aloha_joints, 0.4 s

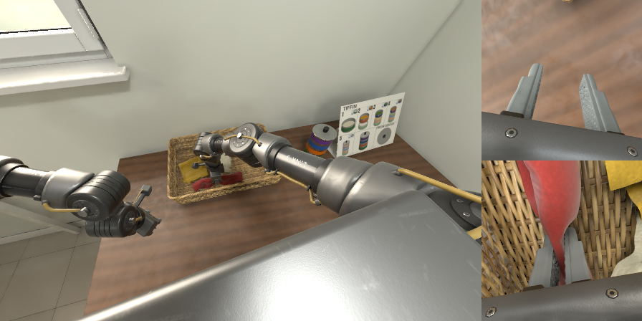R joints 69 -13 -128 32 -55 17 60, 564 -43 24, -5 0 -100, 100 -6 -5, 8. L joints 89 26 -124 137 -71 -44 149, 393 212 196, 34 -3 -94, -72 -65 -24, 40. Torso joints 897. Base. Camera 120 -23 784, 56 -19 -81, -32 -95 0
[1.561, 0.454, -2.159, 2.396, -1.238, -0.768, 2.607, 0.36, 1.198, -0.223, -2.238, 0.553, -0.965, 0.298, 1.040, 0.07, 0.897, 0.000, 0.000, 0.000]

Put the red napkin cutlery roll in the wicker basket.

[1.560, 0.457, -2.157, 2.392, -1.234, -0.765, 2.598, 0.36, 1.181, -0.243, -2.265, 0.499, -0.957, 0.330, 1.028, 0.06, 0.897, 0.000, 0.000, 0.001]
